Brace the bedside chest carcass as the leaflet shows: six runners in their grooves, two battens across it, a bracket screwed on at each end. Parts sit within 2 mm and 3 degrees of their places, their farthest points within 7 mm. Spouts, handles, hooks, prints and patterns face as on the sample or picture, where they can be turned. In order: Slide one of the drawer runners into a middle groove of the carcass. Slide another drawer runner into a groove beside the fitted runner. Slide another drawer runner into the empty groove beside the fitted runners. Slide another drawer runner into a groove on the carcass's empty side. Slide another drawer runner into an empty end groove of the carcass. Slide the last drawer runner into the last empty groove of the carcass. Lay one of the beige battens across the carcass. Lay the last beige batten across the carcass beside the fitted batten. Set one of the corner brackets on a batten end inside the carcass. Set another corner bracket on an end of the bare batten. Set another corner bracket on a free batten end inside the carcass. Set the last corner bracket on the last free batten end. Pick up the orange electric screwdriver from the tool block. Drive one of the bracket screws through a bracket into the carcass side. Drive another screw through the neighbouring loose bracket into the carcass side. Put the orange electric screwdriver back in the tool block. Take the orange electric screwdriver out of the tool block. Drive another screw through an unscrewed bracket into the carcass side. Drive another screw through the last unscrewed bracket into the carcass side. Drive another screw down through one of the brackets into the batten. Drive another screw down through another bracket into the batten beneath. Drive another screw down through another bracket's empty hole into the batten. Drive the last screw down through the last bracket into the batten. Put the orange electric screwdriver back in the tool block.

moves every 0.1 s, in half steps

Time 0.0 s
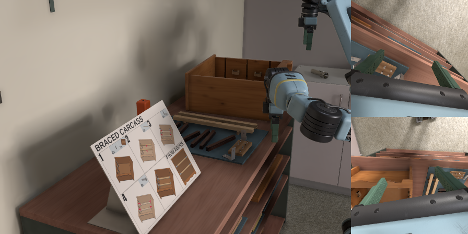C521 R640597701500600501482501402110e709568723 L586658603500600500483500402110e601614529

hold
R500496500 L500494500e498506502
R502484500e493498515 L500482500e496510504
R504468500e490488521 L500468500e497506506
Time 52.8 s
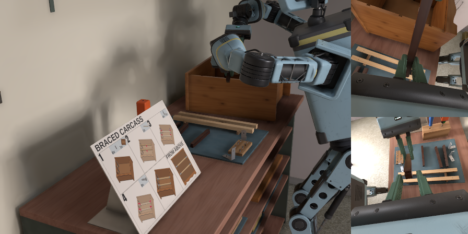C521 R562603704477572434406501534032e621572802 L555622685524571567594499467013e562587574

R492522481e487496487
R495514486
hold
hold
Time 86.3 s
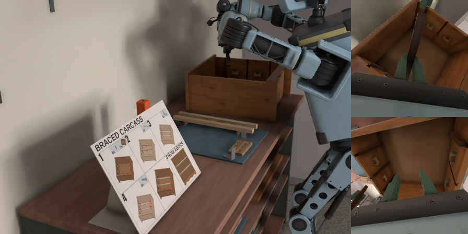C521 R562617806501593464526534590044e637580815 L559613756494571570600501508013e554570641

R491464453479418532500e485498491
R491464453479420536500
R491464453480422538500
R494468454480424540500
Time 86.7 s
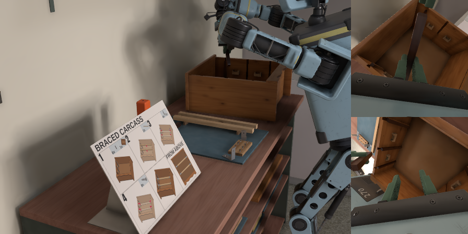C521 R561609795503587450460547579044e634581813 L559614756494571570600501508013e554570641

R493462452478424546500
R493462452478426548500
R493464452479428550500
R493464452479430552500
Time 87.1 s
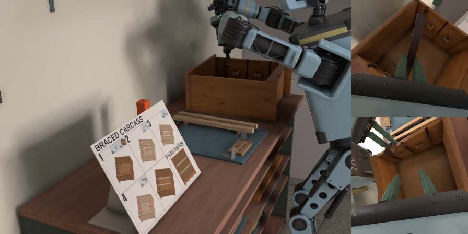C521 R559601785504579438412531535044e630583812 L559613756494571570600501508013e554570641

R494468454479434552500
R494476458480446546500e487506495
R496486462485458536500
R499494472490474523500
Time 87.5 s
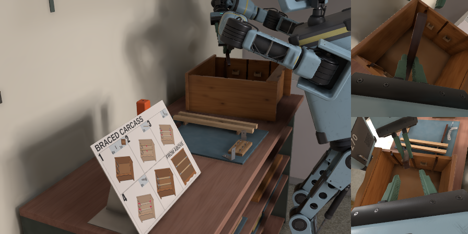C521 R558596776506571430400503495044e627585810 L559613756494571570600501508013e554570641

R500500480495486513500
hold
hold
hold
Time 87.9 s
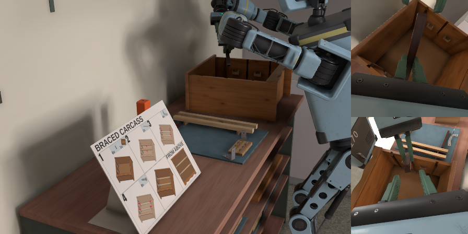C521 R558597774506571430400500491044e627586810 L559613756494571570600501508013e554570641

R502504496498500500488
R503508490500502500500
R502514484
R504520476
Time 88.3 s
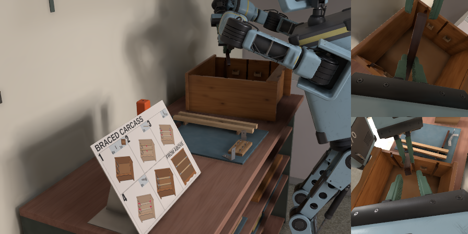C521 R559599771505571430400500492032e628587811 L559613756494571570600501508013e554570641

R504526474
R504526476
R502520480
R501512488
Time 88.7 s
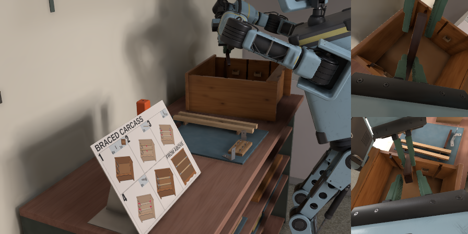C521 R559604766505571430400500492032e629590813 L559613756494571570600501508013e554570641

R499504494
hold
hold
hold
R500500500500500500468
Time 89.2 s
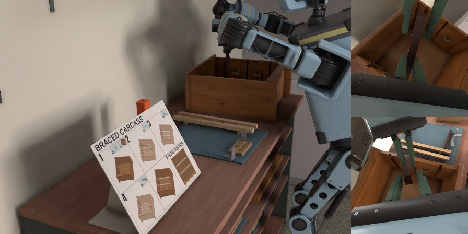C521 R559604766505571430400500492031e629590813 L559613756494571570600501508013e554570641

hold
hold
hold
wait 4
B500500496
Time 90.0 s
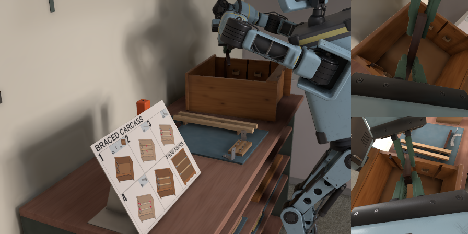C521 R559604766505571430400500493013e629590813 L560613756494571570600501507013e554570641

B500501484
B501502468
B501503453
B501504441
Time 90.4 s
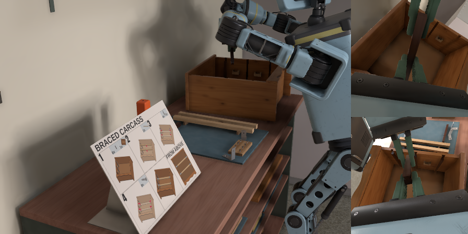C521 R569604776497571429400500504013e641590814 L568613766502571570600501496013e551570650

B501504435
B501504435
B501504439
B501504447
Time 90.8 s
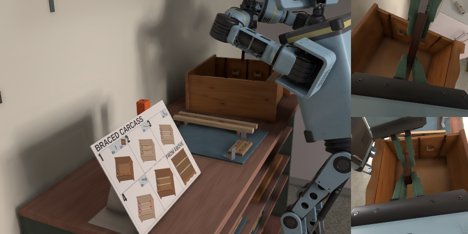C521 R589604791483571431403500523013e667590814 L586613781516571568597501477013e546570671

B501503460
B501502476
hold
hold
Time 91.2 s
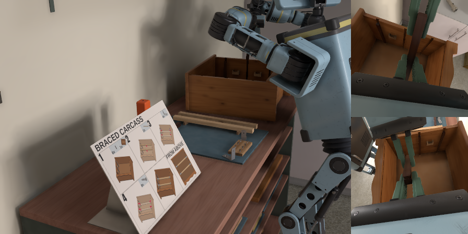C521 R595604794479571432404500529013e678590812 L592613784520571567596501471013e545570680

hold
hold
hold
L500500500500500500521
hold
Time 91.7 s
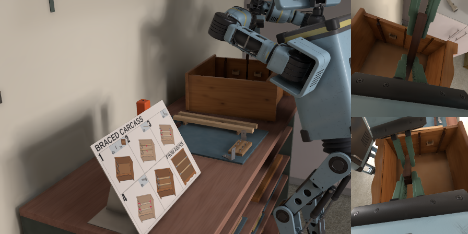C521 R595604794480571432404500529013e677590812 L592613784520571567596501471020e545570679

hold
hold
L500498498
L499494494
